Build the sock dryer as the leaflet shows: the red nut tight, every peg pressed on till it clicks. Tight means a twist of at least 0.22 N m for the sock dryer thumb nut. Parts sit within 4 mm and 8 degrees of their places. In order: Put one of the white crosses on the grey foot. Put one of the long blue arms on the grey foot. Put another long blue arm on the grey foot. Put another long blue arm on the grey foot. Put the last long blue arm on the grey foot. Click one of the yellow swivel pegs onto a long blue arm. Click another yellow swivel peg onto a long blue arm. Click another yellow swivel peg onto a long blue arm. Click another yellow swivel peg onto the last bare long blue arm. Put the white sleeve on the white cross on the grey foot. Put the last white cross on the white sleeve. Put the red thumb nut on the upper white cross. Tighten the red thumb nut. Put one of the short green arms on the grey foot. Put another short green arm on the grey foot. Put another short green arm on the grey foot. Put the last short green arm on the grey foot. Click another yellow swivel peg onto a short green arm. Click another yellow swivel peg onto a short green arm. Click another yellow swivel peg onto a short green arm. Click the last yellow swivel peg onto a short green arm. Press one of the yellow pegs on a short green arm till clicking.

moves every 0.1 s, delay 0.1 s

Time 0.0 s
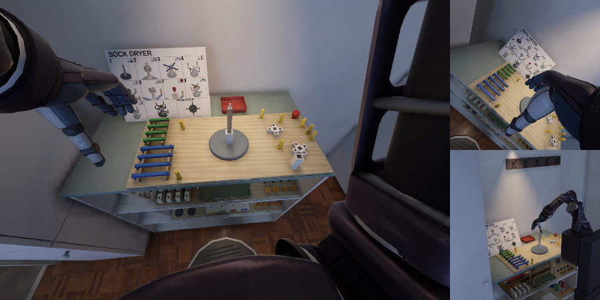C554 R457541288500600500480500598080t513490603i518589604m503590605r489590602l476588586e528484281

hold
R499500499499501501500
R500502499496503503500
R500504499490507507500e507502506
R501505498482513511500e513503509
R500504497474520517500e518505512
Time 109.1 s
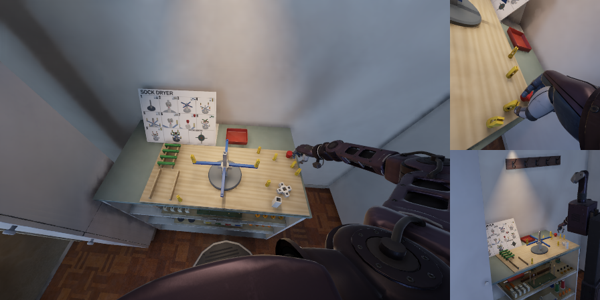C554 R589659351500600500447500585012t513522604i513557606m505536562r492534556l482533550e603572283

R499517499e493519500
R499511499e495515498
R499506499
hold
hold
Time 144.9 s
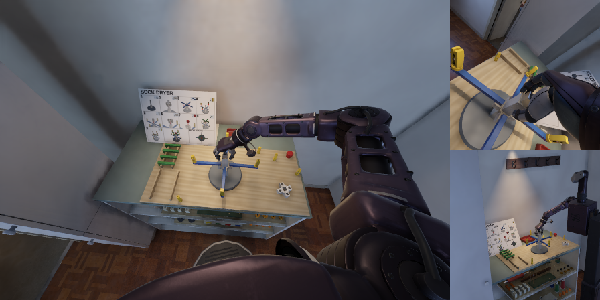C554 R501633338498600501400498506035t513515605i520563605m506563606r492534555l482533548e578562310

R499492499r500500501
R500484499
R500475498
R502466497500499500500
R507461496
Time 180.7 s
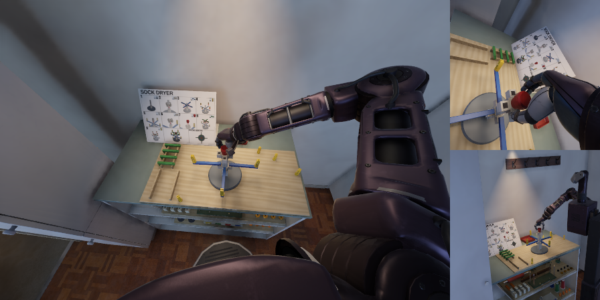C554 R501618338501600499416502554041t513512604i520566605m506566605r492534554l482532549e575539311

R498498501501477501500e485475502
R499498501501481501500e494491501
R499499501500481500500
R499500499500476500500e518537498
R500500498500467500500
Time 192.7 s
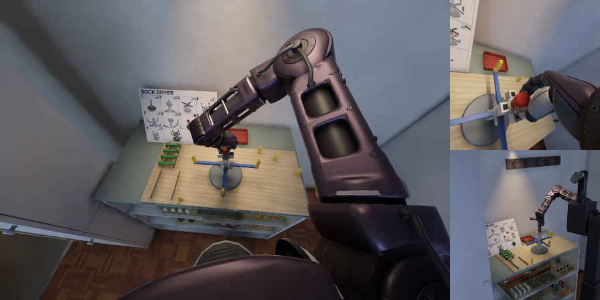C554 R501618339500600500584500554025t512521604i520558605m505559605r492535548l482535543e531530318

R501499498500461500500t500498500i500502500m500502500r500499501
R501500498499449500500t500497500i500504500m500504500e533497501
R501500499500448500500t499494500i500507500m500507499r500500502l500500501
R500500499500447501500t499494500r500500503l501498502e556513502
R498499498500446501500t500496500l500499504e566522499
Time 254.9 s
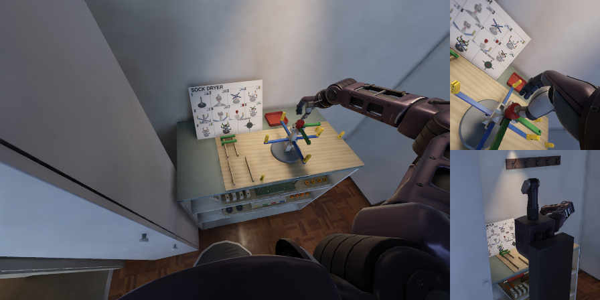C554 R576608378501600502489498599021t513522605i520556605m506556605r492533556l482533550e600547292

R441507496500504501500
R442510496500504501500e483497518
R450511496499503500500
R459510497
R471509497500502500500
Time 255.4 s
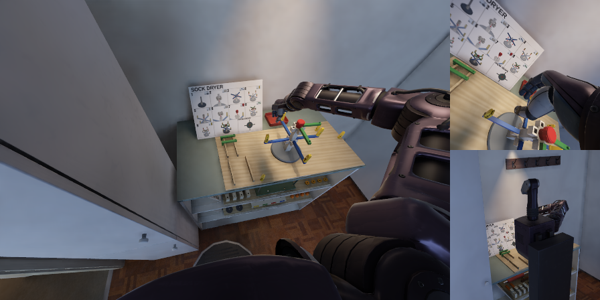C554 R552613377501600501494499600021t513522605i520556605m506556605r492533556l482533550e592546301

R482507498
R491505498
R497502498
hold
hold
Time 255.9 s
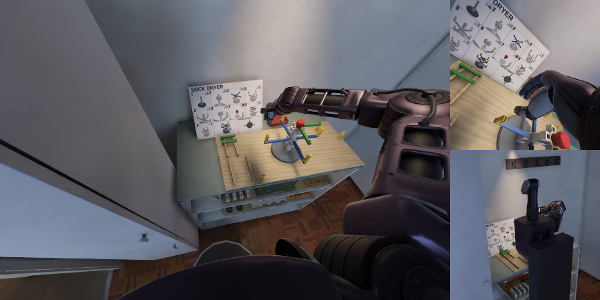C554 R549615376501600502496498600021t513522605i520556605m506556605r492533556l482533550e589548303

hold
hold
hold
R500499499
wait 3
B501497502
B504489509
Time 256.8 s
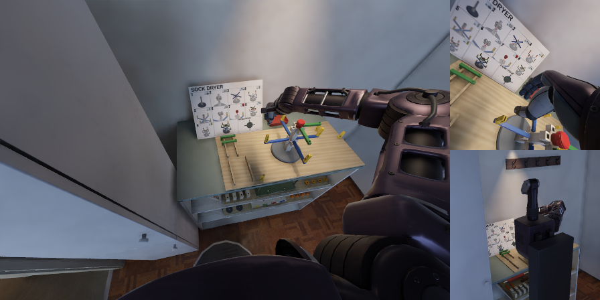C554 R549615376501600502496498600021t513522605i520556605m506556605r492533556l482533550e590547303

B509477520
B515465530
B519456538
B522450543
B523448546
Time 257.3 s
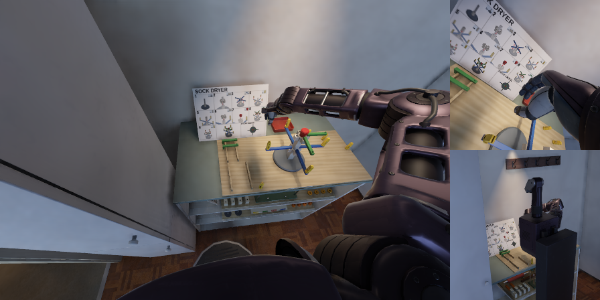C554 R549615376501600502496498600021t513522605i520556605m506556605r492533556l482533550e588548299

B523448545
R497499499500500500500 B520453541
B517460534
B512472525
B507483515
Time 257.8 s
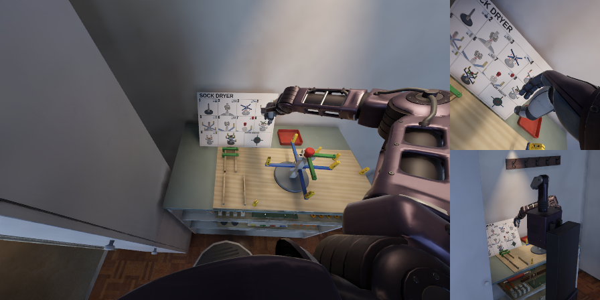C554 R548615376500600501496499600021t513522605i520556605m506556605r492533556l482533550e588547302

hold
hold
hold
R500500499
hold
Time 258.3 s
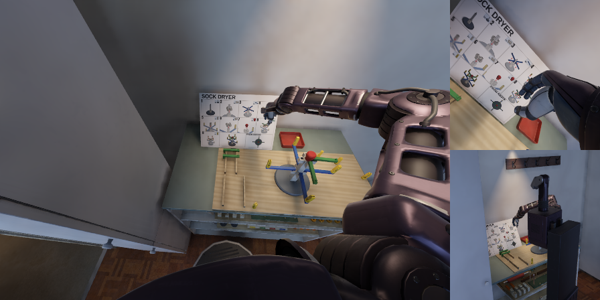C554 R549615377501600502496498600021t513522605i520556605m506556605r492533556l482533550e590548303

hold
hold
hold
R495501498
R491505498
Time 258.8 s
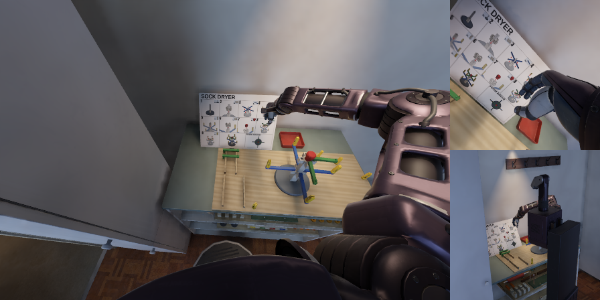C554 R548616376501600502496498600021t513522605i520556605m506556605r492533556l482533550e589548303

R483511498500501500500
R474516498500502500500
R465523498500502500500
R458528498500502500500
R454534497500503500500e466519520
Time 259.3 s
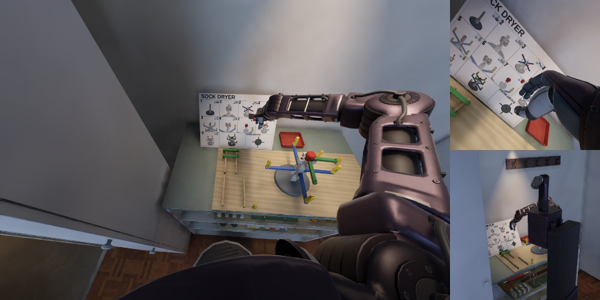C554 R536625376501600501498499600021t513522605i520556605m506556605r492533556l482533550e580553309

R453537497500503500500e462523519
R453541496500503500500e458526517
R454542496500503500500
R457540497500502501500
R461539497500502501500
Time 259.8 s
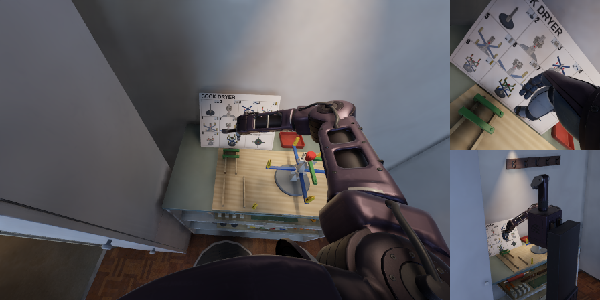C554 R513645375500600500503500600021t513522605i520556605m506556605r492533556l482533550e560566317

R468534497500502500500
R475527497
R483517498501501500500
R489511499
R495505499
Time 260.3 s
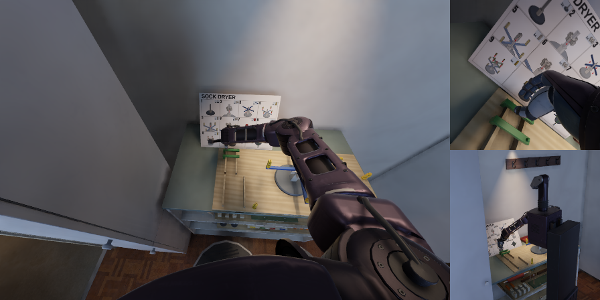C554 R502657374500600500506500600021t513522605i520556605m506556605r492533556l482533550e547576316

hold
hold
hold
R499501499
R500505499
R500511499e493505499
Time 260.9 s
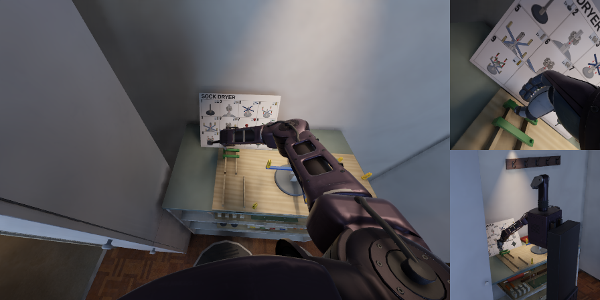C554 R502659374500600500506500600021t513522605i520556605m506556605r492533556l482533550e546578316

R500515500
R499515499
R499515498
R500510499500500500500
R499505499
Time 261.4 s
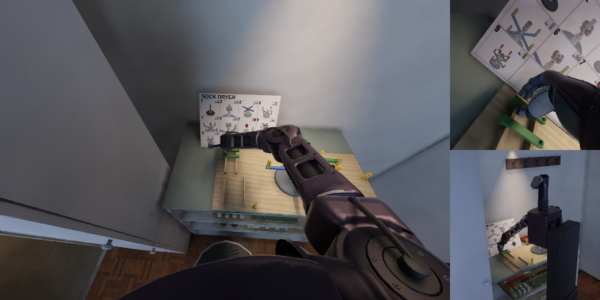C554 R502666374500600500506500600021t513522605i520556605m506556605r492533556l482533550e542582314

R499501499
R499500499
hold
Rt500506500i500495500m499496501
hold
Ri500495500m500495500
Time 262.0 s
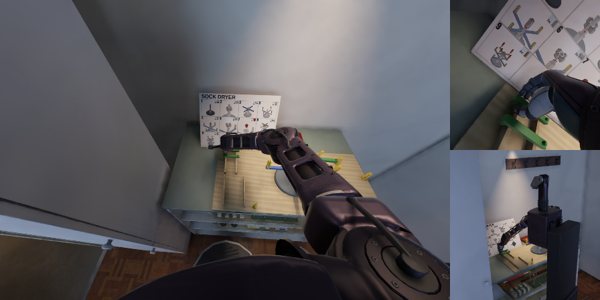C554 R502667374500600500506500600017t513525605i520554606m505555606r492533556l482533550e542583314

Rt500505500i500494500m500494500
Rt500505500i500494500m500494500
Rt500500499i500499500m500496500
Rt501509497i499497498m500497498r500500499
Rt502517494i499494497m500494496r500500497l500500498
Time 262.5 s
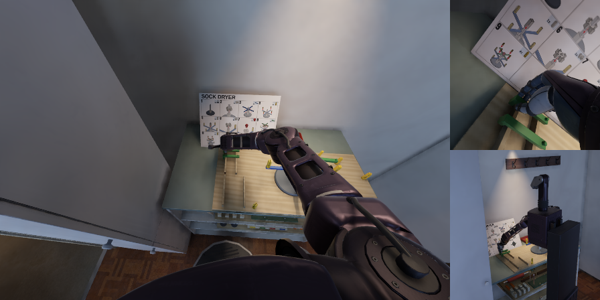C554 R502666374500600500506500600009t513528605i520549606m505549606r492533556l482533550e542583314

Rt502522491i498491496m499492495l501500498
Rt502520492i498490496
Rm499491495r500500498l501500498
Rr500500498
Rr500500498l500500498
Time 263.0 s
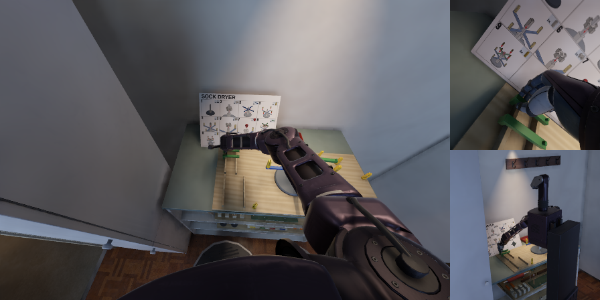C554 R502667374500600500506500600006t513530604i519549605m505549605r492533552l483533547e542583314

hold
R500496499r500500498l500500498
R500491499
R503484497499498500500
R507476495497495500500r500501498l500501498
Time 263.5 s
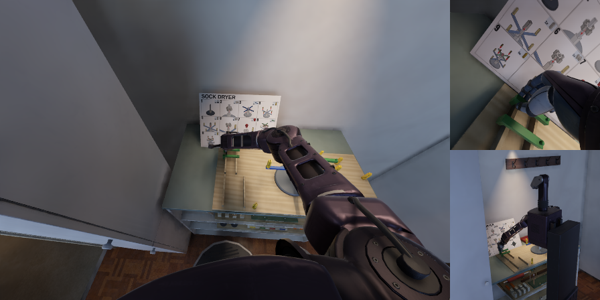C554 R503664374500600500505500600006t513530604i519549605m505549605r492533550l482533545e544580315

R516469492495491499500
R526465489492486499500e539464505
R536465485489481498500
R543466482488477497500
R547468480488474497500r500501499l500501500
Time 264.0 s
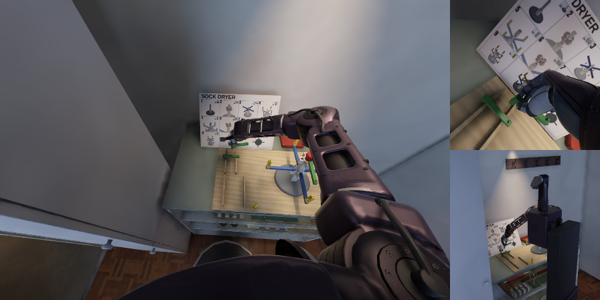C554 R517648368504599487480514597006t513530604i519549605m505549605r492534548l482534543e564564316

R549469479489473496500
R549469478491473496500
R547469478494473496500
R548469477497473497500t501519492m499491496r499501500
R548469477499473499500
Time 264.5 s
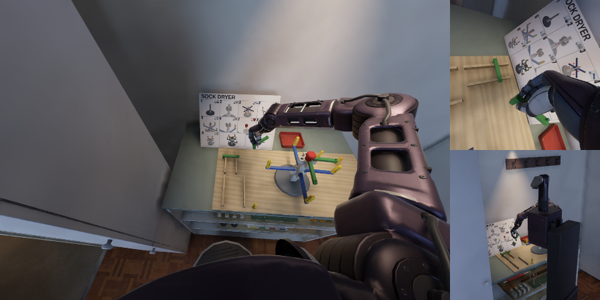C554 R544631357520596481438527574006t513530604i519549605m505549605r492535547l482535543e586552306

R549469477502473501500
R550468477504472504500e540495456
R550468476505472506500e538498453
R550469476505473509500e532502454
R549474478505474511500e524505460
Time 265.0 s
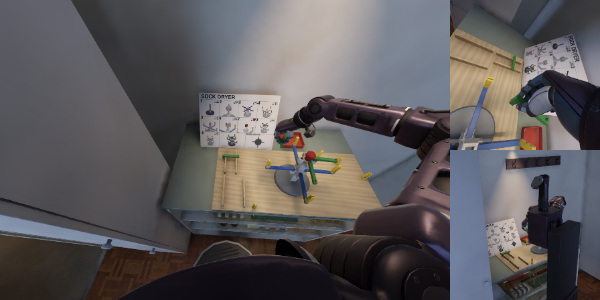C554 R566617348517598496411517543006t512530604i519549605m504549605r491536547l482535543e605550284

R547482480505475513500e516505470
R540492483504478513500
R532502487503483511500
R521508491502489507500
R511511495501494504500
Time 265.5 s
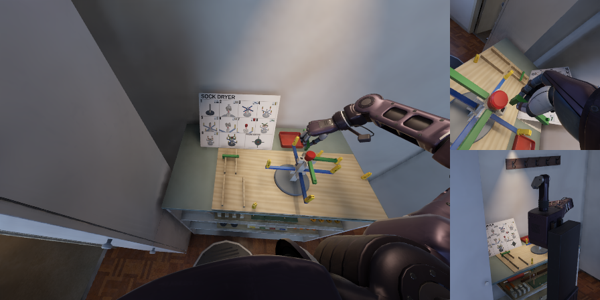C554 R584615341496600506401496511006t512530604i519549605m504549605r491536547l482535543e610552275

R504509497
R501504499499499500500
hold
hold
R499500499
